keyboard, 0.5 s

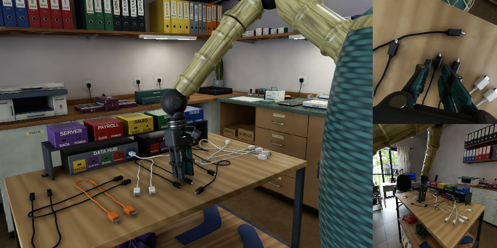R -19 365 883, 10 99 -12, -77 0 -64, 27. Base. Camera 398, -1 23 97, 100 2 0

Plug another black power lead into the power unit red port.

> f11 w1 x10
